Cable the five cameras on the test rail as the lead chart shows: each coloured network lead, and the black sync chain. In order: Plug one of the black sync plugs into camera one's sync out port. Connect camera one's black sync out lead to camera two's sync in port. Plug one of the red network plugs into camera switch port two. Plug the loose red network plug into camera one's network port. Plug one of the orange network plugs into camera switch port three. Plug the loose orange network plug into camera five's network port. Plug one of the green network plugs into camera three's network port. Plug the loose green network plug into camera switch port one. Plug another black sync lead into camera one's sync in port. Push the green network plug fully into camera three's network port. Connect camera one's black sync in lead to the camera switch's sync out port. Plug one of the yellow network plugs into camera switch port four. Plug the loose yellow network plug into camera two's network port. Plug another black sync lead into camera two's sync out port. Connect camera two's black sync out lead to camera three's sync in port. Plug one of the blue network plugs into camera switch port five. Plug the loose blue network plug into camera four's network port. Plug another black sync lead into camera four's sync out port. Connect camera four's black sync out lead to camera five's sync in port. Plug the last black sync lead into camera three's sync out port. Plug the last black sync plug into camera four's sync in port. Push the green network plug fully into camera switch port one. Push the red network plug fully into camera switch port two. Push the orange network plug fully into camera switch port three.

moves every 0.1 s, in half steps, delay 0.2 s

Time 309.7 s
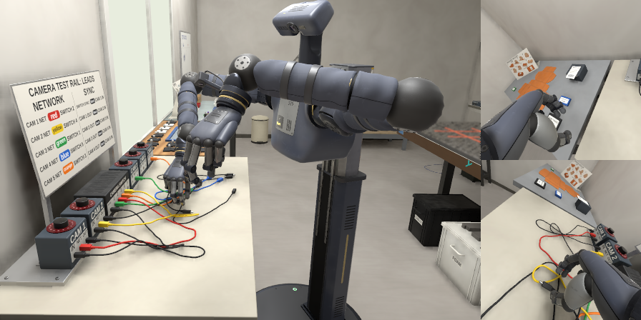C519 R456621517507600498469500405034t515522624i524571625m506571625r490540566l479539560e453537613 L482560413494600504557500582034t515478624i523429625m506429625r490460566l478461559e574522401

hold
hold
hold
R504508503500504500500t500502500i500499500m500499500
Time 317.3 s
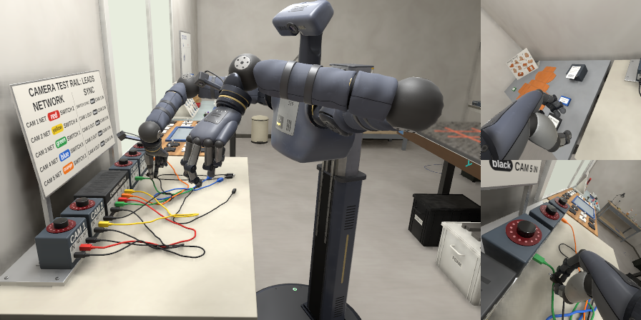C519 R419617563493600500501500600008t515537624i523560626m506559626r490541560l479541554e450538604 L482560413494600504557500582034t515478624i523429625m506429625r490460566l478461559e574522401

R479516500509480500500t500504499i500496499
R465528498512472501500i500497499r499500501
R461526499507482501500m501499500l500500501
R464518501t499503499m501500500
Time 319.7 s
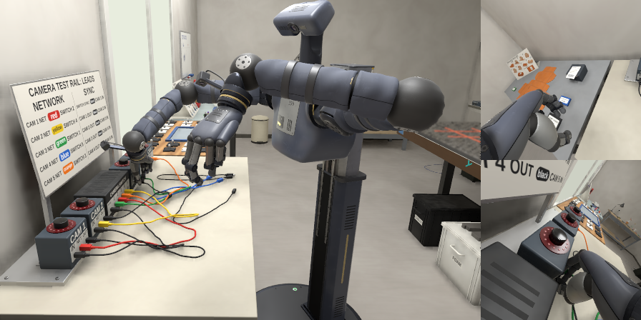C519 R405623563494600506496494600004t507539623i524555624m501561626r490543557l478541552e449543594 L483560413494600504557501582034t515478624i523429625m506429625r490460566l478461559e574522401

R475498500
R475498500
hold
hold
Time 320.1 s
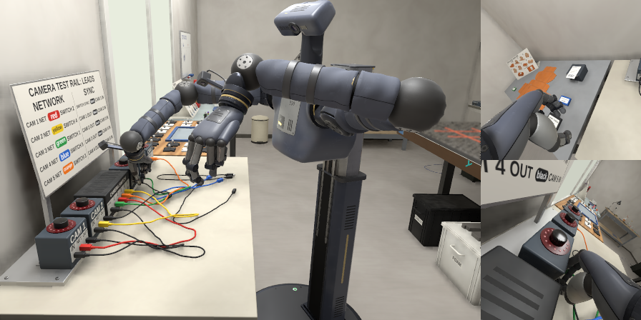C519 R404623562494600506499494600003t504539622i524553624m501561626r490543556l478541551e449544592 L483559413493600504557501582034t515478624i523429625m506429625r490460566l478461559e574522401

Rt515536481m504479488l500501499
hold
hold
R505500504500484500500
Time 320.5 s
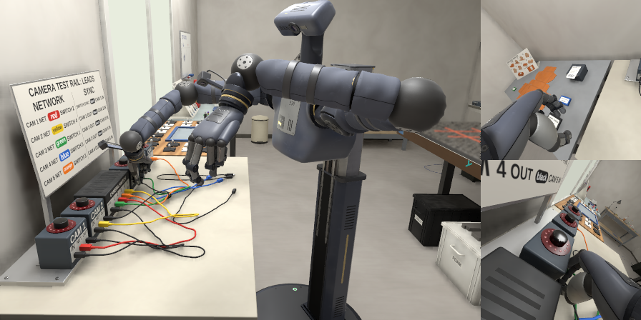C519 R404623562493600506500494600003t503539622i523552623m501561627r490543556l478542551e449544592 L483559413493600504557501582034t515478624i523429625m506429625r490460566l478461559e574522401

R529498507500472500500
R542496507501478497500
R545492503t513534483i496487494m505481490
R541486501t512526489i497490496m505485493
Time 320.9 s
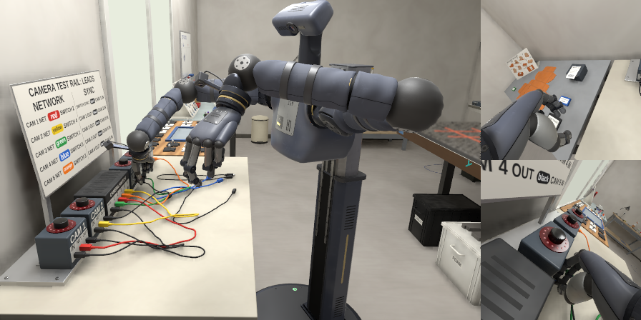C519 R407623563492600505488494599003t506539623i524554624m500560626r490543556l478542551e449542597 L482560413494600504557500582034t515478624i523429625m506429625r490460566l478461559e574522401

R537482501
R527488499t510527489
R518494499
hold
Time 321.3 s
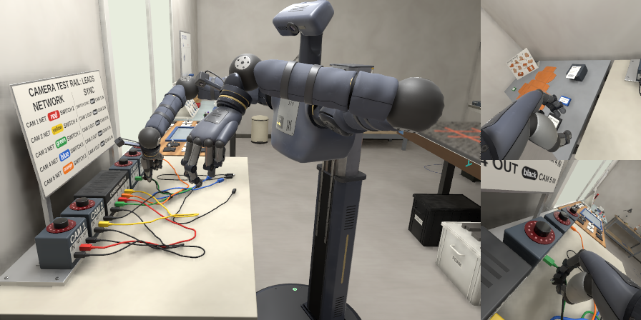C519 R416620563492600505486494599005t509539623i524555625m507561626r490543556l478542551e450539601 L483560413494600504557500582034t515478624i523429625m506429625r490460566l478461559e574522401

R503498501
hold
hold
hold
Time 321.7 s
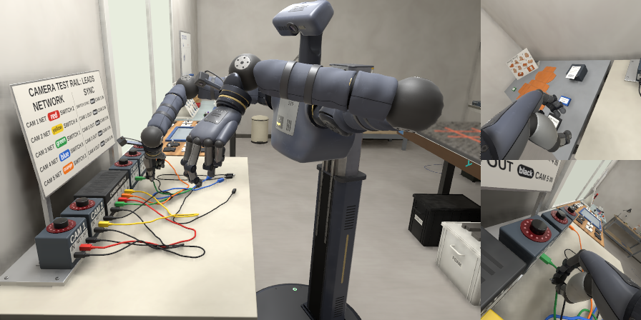C519 R417619563492600505486494599005t509539624i524556625m506561626r490543556l478542551e450539602 L482560413494600504557500582034t515478624i523429625m506429625r490460566l478461559e574522401

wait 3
R504500500
R521494500500506500500
R537486501499514498500
R536488499499532498500
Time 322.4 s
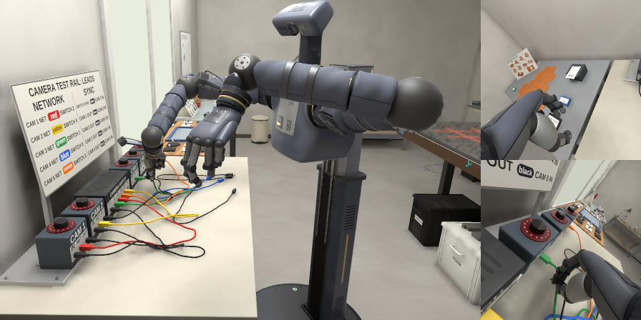C519 R418619563492600505487494599005t509539624i524556625m506561626r490543556l478542551e450539602 L482560413494600504557500582034t515478624i523429625m506429625r490460566l478461559e574522401

R527496499498548496500e498496483 Le500500500
R520504498497558495500t509531485i497486494m499482491e496492480 Le498500501
R517504498497560495500t509529487i497487495e498504488
R516504500498560496500t509532484i497486493m499481490e500516500
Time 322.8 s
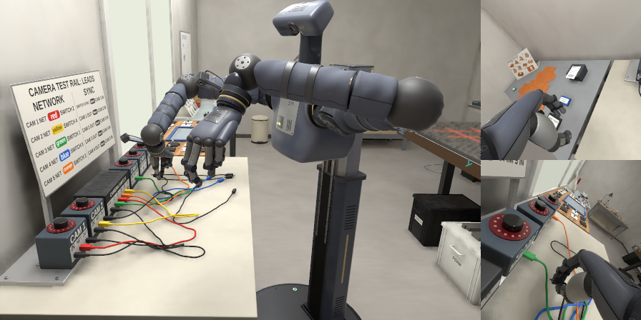C519 R425618563495600505514495599005t509539624i524556625m506561626r490543556l478542551e450538602 L483560413494600504557501582034t515478624i523429625m506429625r490460566l478461559e574522401

R515506503496560497500t510535482i496484493m498479490e499514507
R514508504496562497500t509532485i497486494m497481491
R513510502496562497500t511535482i496486494m495479490
R508512502495560498500t512532485i498488495m495480491
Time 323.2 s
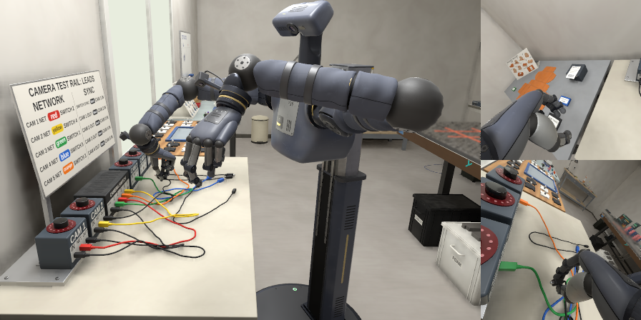C519 R429619563500600504556497583003t507539623i523553624m511561626r490543556l478542551e450540601 L482560413494600504557500582034t515478624i523429625m506429625r490460566l478461559e574522401

R507514505495560498500t512531486
R506514506495560498500t512527489i499490496m495482492
R506516506496560500500
R503516505494560501500m498481491
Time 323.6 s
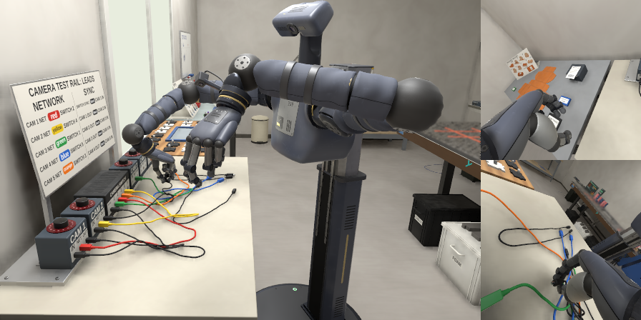C519 R431621563502600501587498549003t506540623i524553624m508562627r490543556l478542551e451544605 L482560413494600504557500582034t515478624i523429625m506429625r490460566l478461559e574523401

R501518506494558501500
R501518506494554501500t510530486i496487494
R503518510496546502500t509529487i496488495
R504522520498528501500
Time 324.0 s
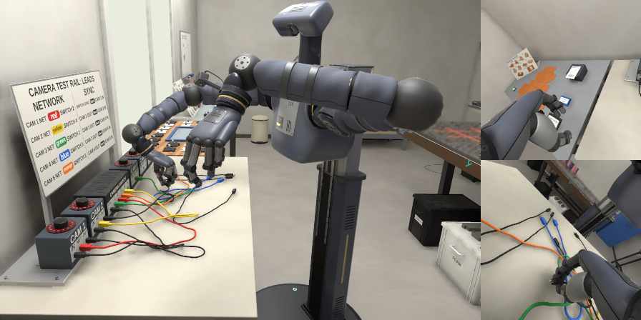C519 R431625564501600496600499508004t509539624i525554625m508561627r490543556l478542551e453548613 L482560413494600504557500582034t515478624i523429625m506429625r490460566l478461559e574523401

R503526530498512501500
R503522530
R503514523
R503506514500500500500
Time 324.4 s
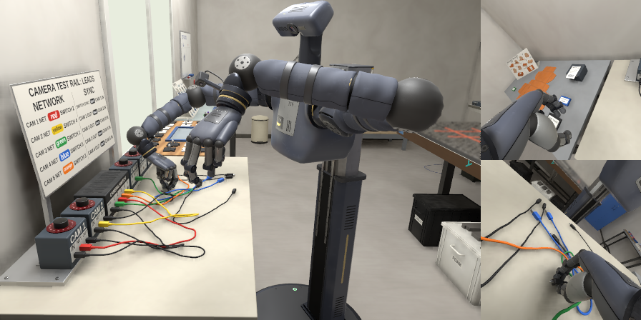C519 R431630569499600495599500489004t508539624i523554625m509561627r490543556l478542551e456550620 L482560413494600504557500582034t515478624i523429625m506429625r490460566l478461559e574523401

hold
Rt510532485i497486494m497481490
Rt510529488i498488495m497482492
Rt511532485i497486494m496481490
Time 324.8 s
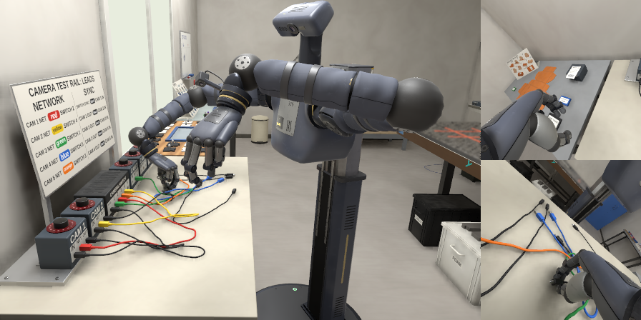C519 R432631571499600494599500489004t508539624i523554625m508561627r490543556l478542551e457550622 L483560413494600504557500582034t515478624i523429625m506429625r490460566l478461559e574523401

Rm496481490l500499500
Rt509516494i499498498m499492495r500499502l501498502
Rt508490500i501515500m502509498r500498507l501497507
Rt507476501i501520501m500518499r500498506l501498508
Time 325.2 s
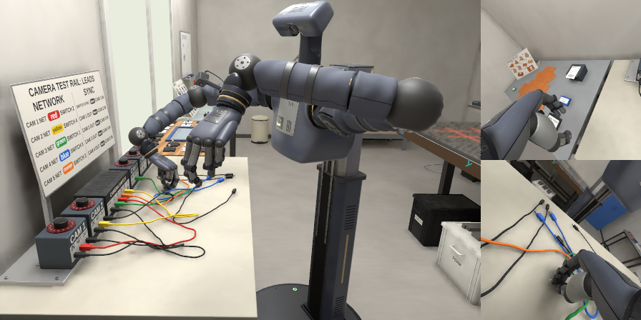C519 R432631572499600494599500489004t508538624i522555625m505560626r490543556l478542551e457550622 L482560413494600504557500582034t515478624i523429625m506429625r490460566l478461559e574523401

Rt505472500i501518500m500520499r500499508
Rt501479500i500521499m500514500l501500503
Rt500493500i500517499m500505500r500500502
Ri500513498r500500501
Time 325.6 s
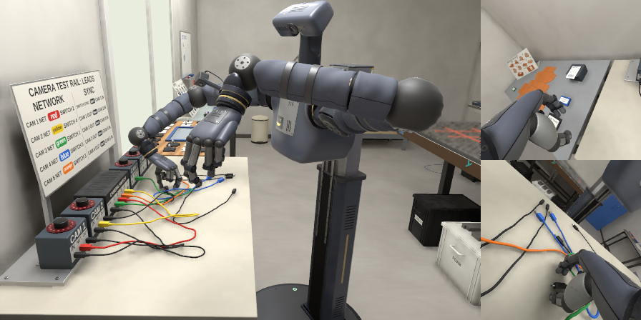C519 R432631572499600494599500489045t515516624i524573625m506579625r490540564l478539559e457550622 L482560413494600504557500582034t515478624i523429625m506429625r490460566l478461559e574523401

Ri500501500
Ri500495501
Rt500501500i500493502
Rt500501500i500495501
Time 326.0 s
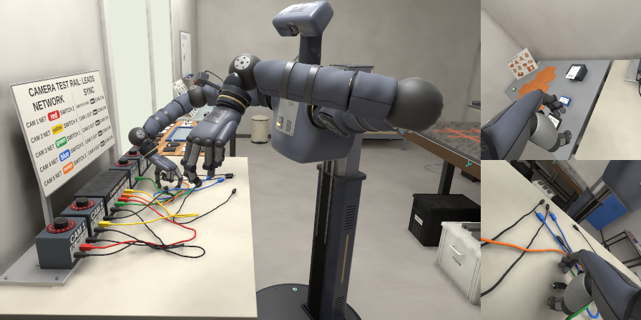C519 R432631571499600494599500489056t515512625i524587624m506581625r490540566l479539559e457550622 L482560413494600504557500582034t515478624i523429625m506429625r490460566l478461559e574523401

Rt500502500i500499500m500499500
Rt500507500i500497500m500497500r500500499l500500499
R500498500t500500499i500499500m500499500
R500488500t500498500i500498500r500500501l500500501
R500476500m500501500r500500501l500500501
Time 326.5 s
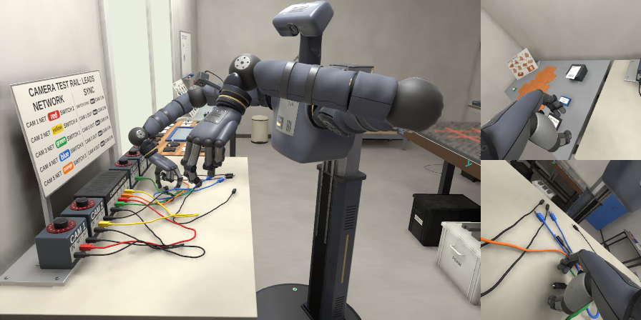C519 R432631571499600494599500489051t515515625i524582625m506580625r490540566l479539559e457550622 L482560413494600504557500582034t515478624i523429625m506429625r490460566l478461559e574523401

R500470500t500498500m500501500
R500472500
R500480500
R500486500
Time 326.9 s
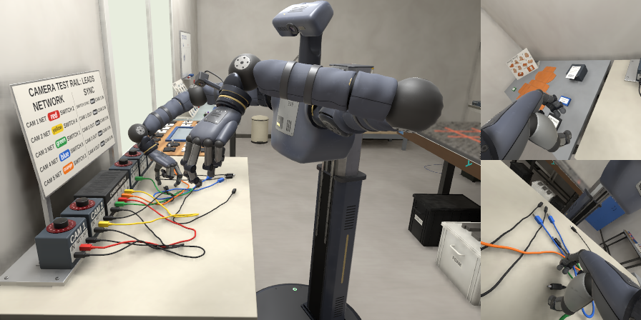C519 R432627571499600494599500489052t515513624i524580625m506580625r490540566l479539560e457549623 L482560413494600504557500582034t515478624i523429625m506429625r490460566l478461559e574523401

hold
hold
hold
R499502494504490500500t500506500i500494500m500494500
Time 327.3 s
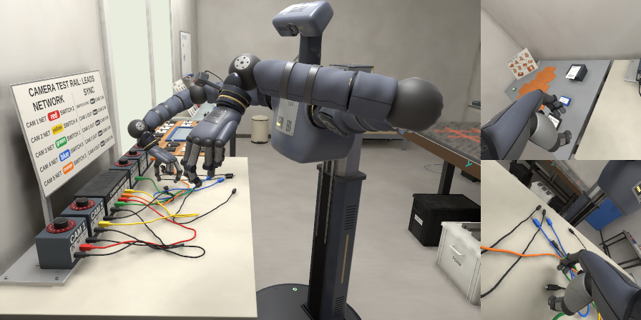C519 R432624571499600494599500489052t515513624i524580625m506580625r490540566l479539560e458547624 L482560413494600504557500582034t515478624i523429625m506429625r490460566l478461559e574523401

R500502487506480499500t500512500i500488500m500488500
R500504484509470500500t500512500i500488500m500488500
R500508484512464501500t500511500i500493500m500490500
R501510488510464501500t500503500i500495500m500495500
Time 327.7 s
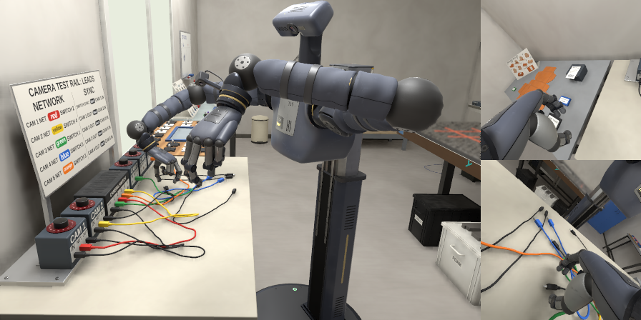C519 R432624570500600497600500496042t515518624i524575626m506575625r490540566l479539560e456547621 L482560413494600504557501582034t515478624i523429625m506429625r490460566l478461559e574523401

R501510493510468501500t500502500m500497500
R500512496508474502500t500501500
R501514497505480502500t501510498i499495499m500495499r500500498l500500498
R502520499503490501500t500502500i500498500m500499500r499500500l501500500
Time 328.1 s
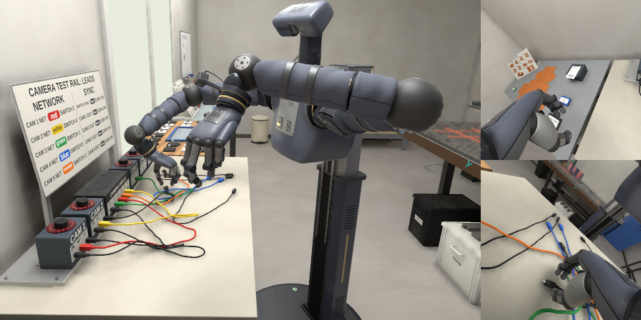C519 R432626568499600504598500522024t515526624i524566626m506565625r490540566l479539560e453548613 L482560413494600504557500582034t515478624i523429625m506429625r490460566l478461559e574523401

R502524499t500508498i500496499m500496499r500500498l500500499
R500520500t499497501i501502500m500503500r500500501l500500501
R500512500i500502500
R500506500m500503501
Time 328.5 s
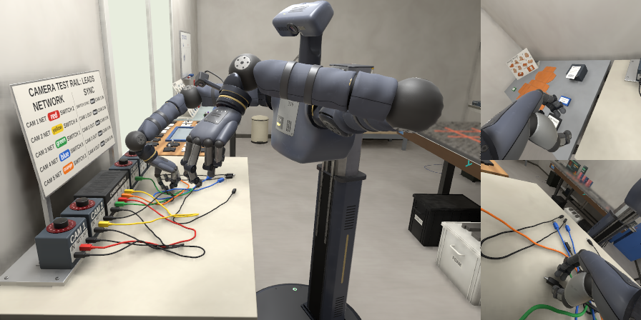C519 R432630568498600507595500531016t515532624i523562625m506563625r490540565l479539559e452550609 L482560413494600504557500582034t515478624i523429625m506429625r490460566l478461559e574523401

hold
Rt500497500
Rt500497500m500502501
hold
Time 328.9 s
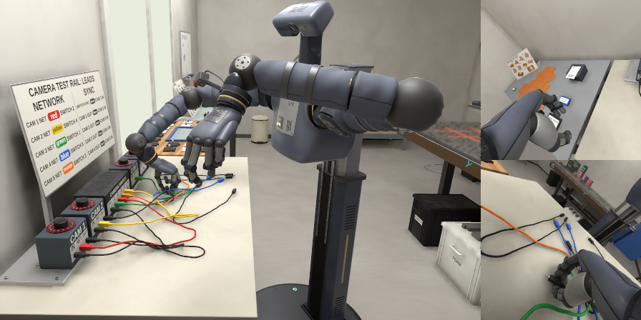C519 R432631568498600507595500530018t515531624i523564625m506563624r490540566l478539560e452550609 L483560413494600504557501582034t515478624i523429625m506429625r490460566l478461559e574522401

R499502503500508500500t500498501m500503502
R497500506500514500500
R498502505500512500500t500500501m500503502
hold
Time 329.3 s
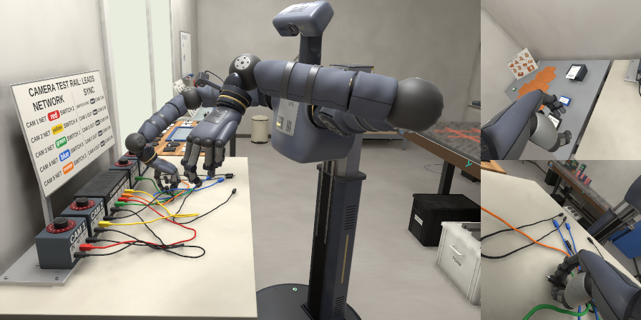C519 R432631568498600507596500527022t515528624i523564625m506564625r490540566l478539560e452550609 L483560413494600504557500582034t515478624i523429625m506429625r490460566l478461559e574523401

R499504503t500502499
hold
Rm501503501
hold
Rt500503500i500497500m501497501
Rt500504500i500496500m500496500
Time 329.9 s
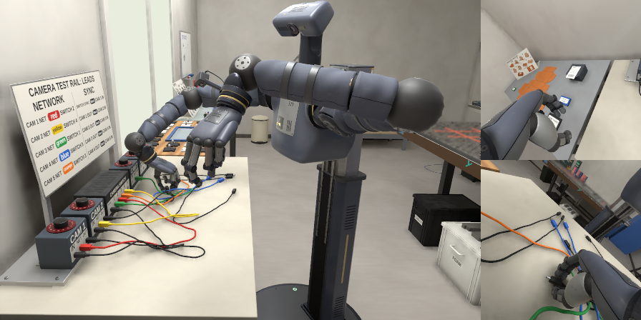C519 R432631568499600506597500524020t515529624i523564625m506564625r490540566l478539560e452551610 L483560413494600504557500582034t515478624i523429625m506429625r490460566l478461559e574523401

Ri500496500m500495500
Rt500503500i500496500m500495500
Rt500503500i500496500m500496500
Rt500503500
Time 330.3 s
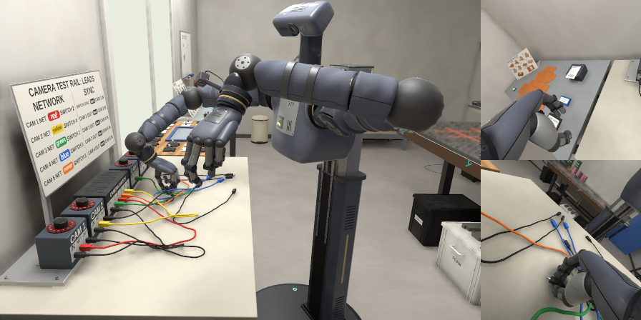C519 R432631568499600507597500524013t515533624i523560625m507560625r490540566l478539560e452551610 L483560413494600504557501582034t515478624i523429625m506429625r490460566l478461559e574523401

Rt500506498i500498499m499498499
Rt502519493i498492497m499492496r500500497l500500498
R497502499t503528487i498487494m499488493l501500497
R500482500t503524489i498488495m499489494r500500497
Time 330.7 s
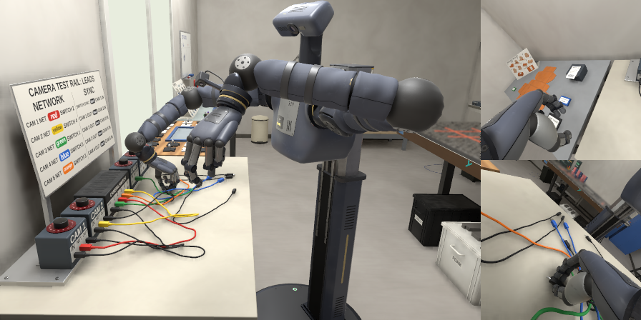C519 R432631568499600507597500524009t515534624i524558625m506558625r490540566l478539560e452551610 L483560413494600504557501582034t515478624i523429625m506429625r490460566l478461559e574523401

R500462500500496500500t502523490i498487495m499488495r500500497l501501497
R500456500500480500500r500500497
R500460500500462500500t502522491l501500498
R502464499500448500500i498488496m500489495r500500497l500500498
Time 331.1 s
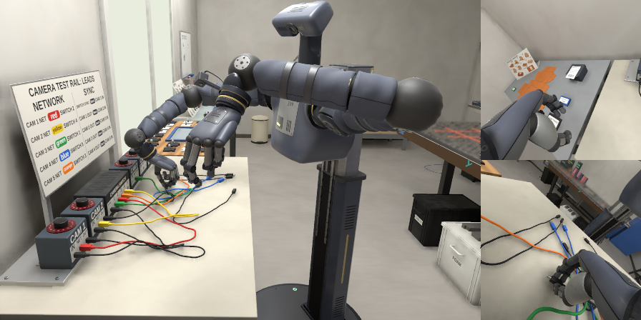C519 R431626568498600507596500526007t515536623i524558625m506558624r490540562l479540556e453549611 L482560413494600504557500582034t515478624i523429625m506429625r490460566l478461559e574523401

R499468498500440500500t502520492i498489496l500500498
R497474495500438500500t502519493i498490496m500490495r500501497l500500498
R494478489502438499500t502517494m499491496l500501498e493472479
R492480489503438501500t502516494i498492497m499492496e492456473 Le502500499
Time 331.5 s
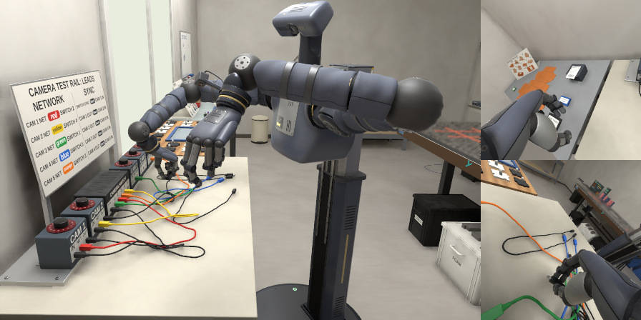C519 R431619568496600505579500562007t515536623i524557625m507558625r490540559l479540553e452544610 L482560413494600504557500582034t515478624i523429625m506429625r490460566l478461559e574523401

R489482488500438500500r499501499e496458480
R488484486500438500500t502516495l500501499e498470483
R485486485500440500500r499501499
R482494487500444500500t501517494r500501499
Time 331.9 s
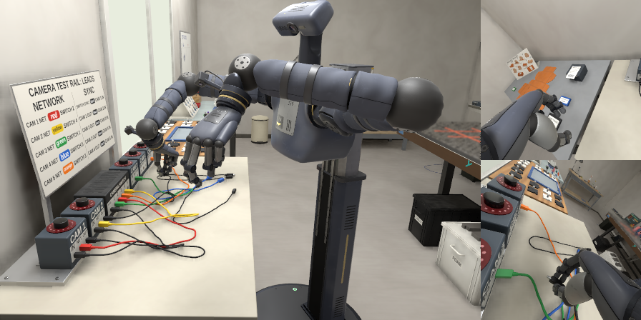C519 R429615565494600503542500591007t515535623i524557625m507558625r490541557l478541552e451536606 L482560413494600504557500582034t515478624i523429625m506429625r490460566l478461559e574522401

R479504491500454500500
R475514495500470500500
R470518498500484500500t501516494m499493497r500501500
R471514502
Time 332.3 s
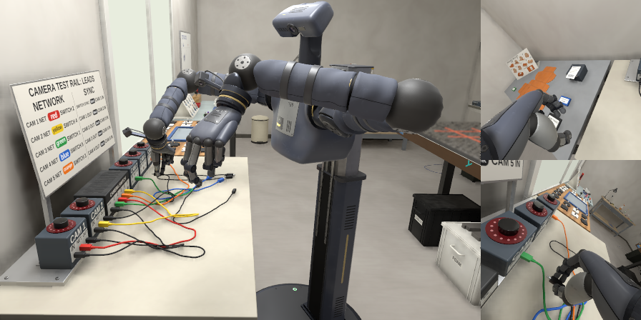C519 R425615563494600500506500600007t515535624i524557625m507558625r490542556l478542551e451533604 L482560413494600504557501582034t515478624i523429625m506429625r490460566l478461559e574523401

R476508502
R487502500
hold
hold
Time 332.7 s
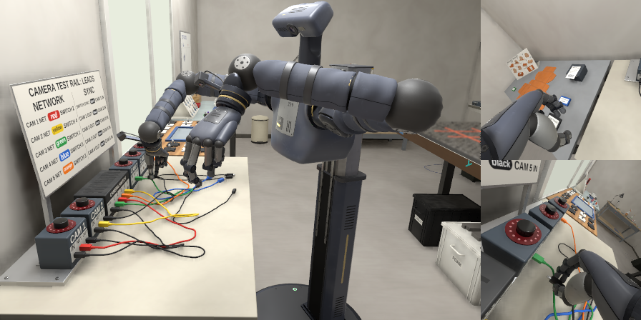C519 R419617563494600500501500600007t515535624i524557625m506558625r490543556l478542551e450535602 L482560413494600504557500582034t515478624i523429625m506429625r490460566l478461559e574523401

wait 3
R498502501501498502500
R483512502505496504500
R467522502507496505500
R464520501506496503500
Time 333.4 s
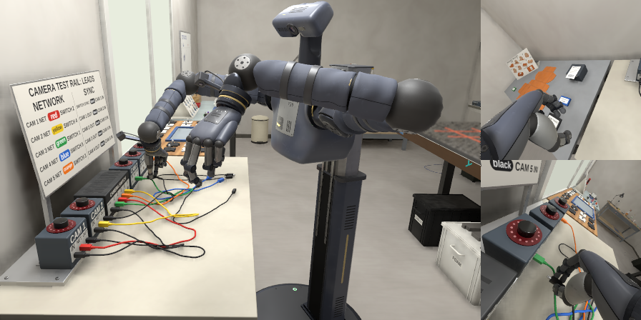C519 R419617563493600500501500600007t515535624i524557625m506558625r490543556l478542551e450535602 L482560413494600504557500582034t515478624i523429625m506429625r490460566l478461559e574523401

R473514501504498503500
R485506501
hold
hold
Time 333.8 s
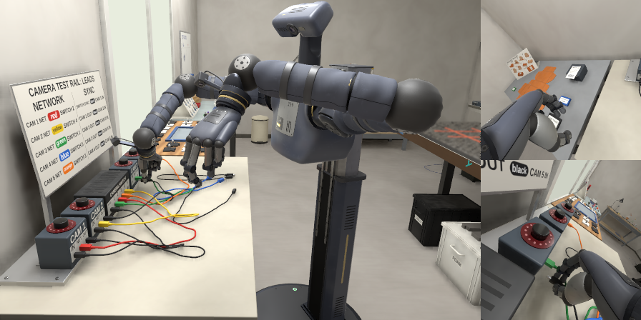C519 R412621563490599505499495600007t515535624i524557625m506558625r490543556l478542551e449537598 L482560413494600504557500582034t515478624i523429625m506429625r490460566l478461559e574523401

hold
hold
hold
R494504501501502497500
R485506501500506496500
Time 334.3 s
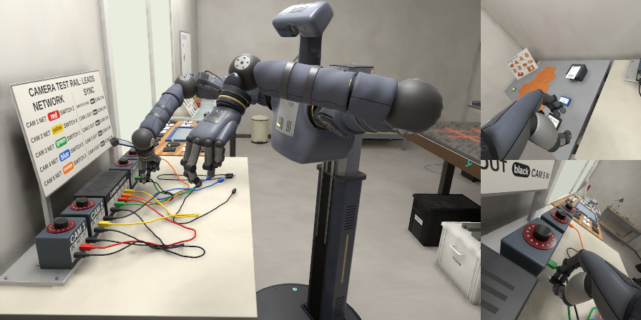C519 R412621563490599505499495600007t515535624i524557625m506558625r490543556l478542551e449538597 L482560413494600504557500582034t515478624i523429625m506429625r490460566l478461559e574523401

R482506501
R484504500
R487502500
R487500500
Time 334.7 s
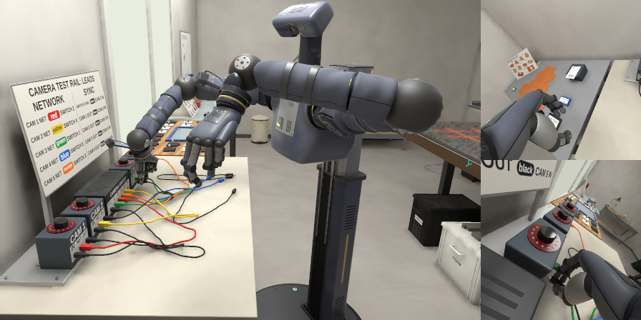C519 R409622564492600505501495600007t515535624i524557625m506558625r490543556l478542551e449539596 L482560413494600504557500582034t515478624i523429625m506429625r490460566l478461559e574523401

R489498501
R493500499
R494500501
hold
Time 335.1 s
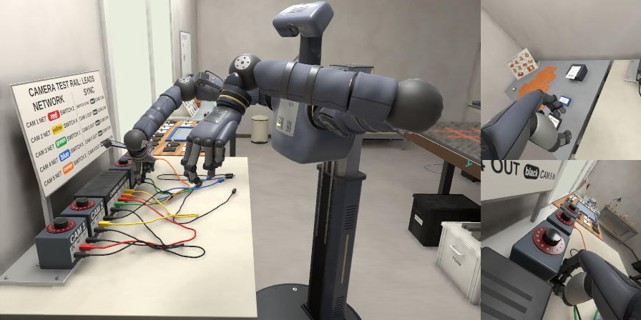C519 R407622563492600505501495600007t514535624i524557625m506558625r490543556l478542551e449540594 L483560413494600504557501582034t515478624i523429625m506429625r490460566l478461559e574523401

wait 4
R497500499
R496500497
R495498498
R496496500m500492496
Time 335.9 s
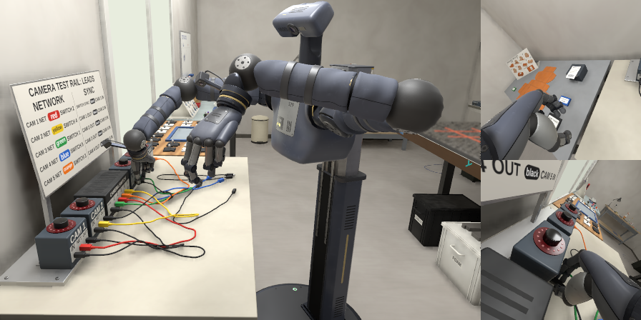C519 R406622563492600505501495600007t514535624i524557625m506558625r490543556l478542551e449540594 L483560413494600504557501582034t515478624i523429625m506429625r490460566l478461559e574523401

R495498503
R496500505
R495504503
R494504501
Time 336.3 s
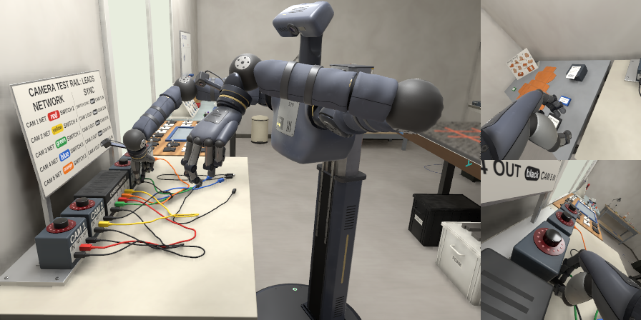C519 R406622563492600505501495600007t514535624i523557625m506558624r490543556l478542551e449540594 L483560413494600504557501582034t515478624i523429625m506429625r490460566l478461559e574523401

R493502499
R493500499t503517494
hold
hold
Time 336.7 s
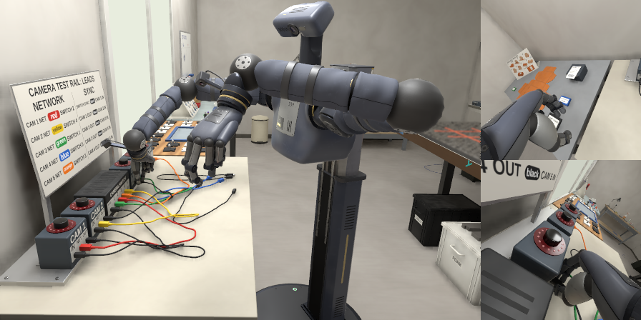C519 R406622563492600505501495600007t514535624i523557625m506557624r490543556l478542551e449540594 L483560413494600504557501582034t515478624i523429625m506429625r490460566l478461559e574523401

hold
R501500502
R507500501
R507500501
R504496500
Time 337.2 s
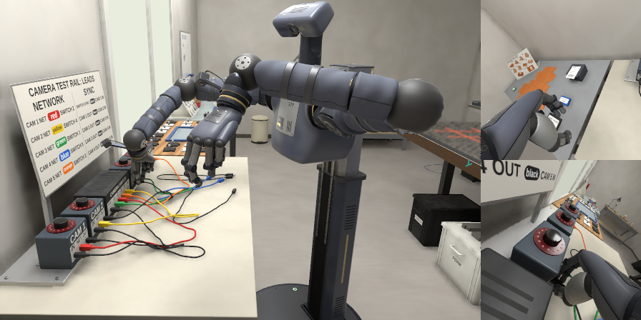C519 R407622563492600505501495600007t515535624i524557625m506557624r490543556l478542551e449540594 L483560413494600504557500582034t515478624i523429625m506429625r490460566l478461559e574523401

R502496499
R497498499
R493500499
R491500500
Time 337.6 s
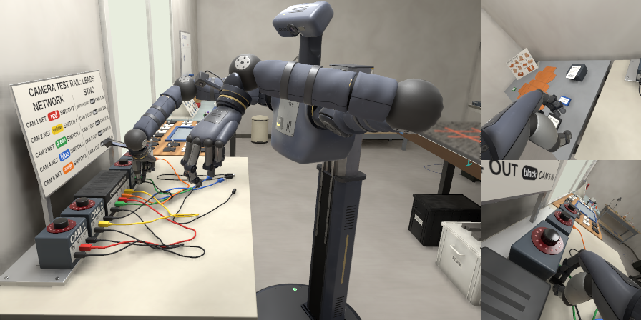C519 R407622563492600505501495600007t515535624i524557625m507557624r490543556l478542551e449539595 L483560413494600504557500582034t515478624i523429625m506429625r490460566l478461559e574523401

R493500499500500500500
hold
hold
hold
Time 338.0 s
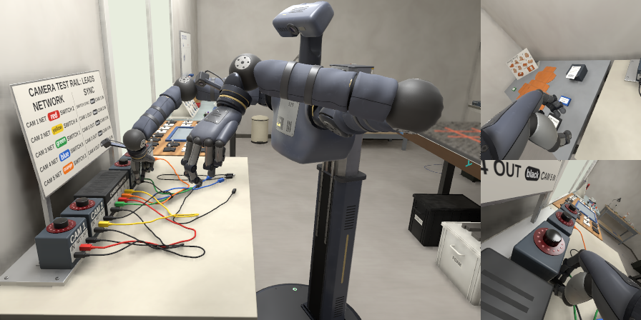C519 R406622563493600505501495600007t515535624i523557625m507557624r490543556l478542551e449540594 L483560413494600504557501582034t515478624i523429625m506429625r490460566l478461559e574523401

hold
R494498501
R492496502t505526488i497487494m499488494
R491498505t506534483i497483492m499484492
R492500507t506535482i497482492m499484491
R491504505m497483491
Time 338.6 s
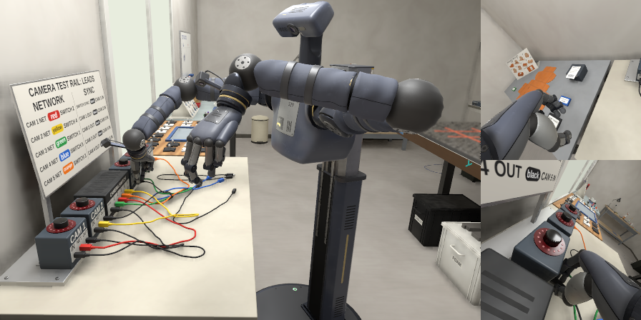C519 R406622563493600505501495600007t514535624i523557625m506557624r490543556l478542551e449540594 L483560413494600504557501582034t515478624i523429625m506429625r490460566l478461559e574523401

R491506500t507535482m495484492
R491504496
R492504493
R492502493t508535482m496483491
